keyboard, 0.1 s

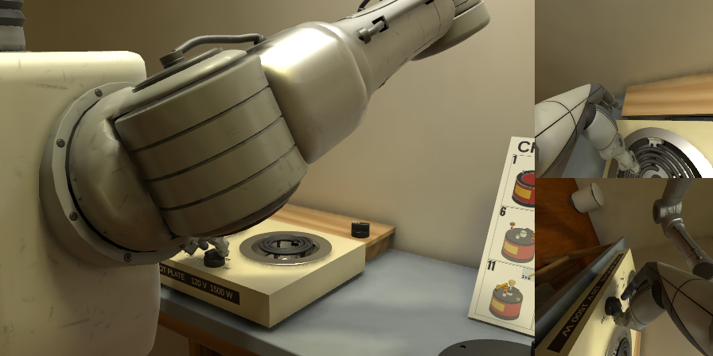R -98 319 842, 34 77 54, -80 -6 59, 14, tips 15 29 134, 16 72 135, 6 47 80, -11 44 71. L -120 282 1128, 12 99 -6, -17 -4 -99, 70, tips 9 9 133, 16 -109 135, 7 -47 80, -11 -43 71. Base. Camera 412, 0 23 97, 100 2 0

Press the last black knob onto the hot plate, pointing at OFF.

R> r10 x1 L> d6 r2 s2 x13 thumb 0 -4 -1 index 0 2 0
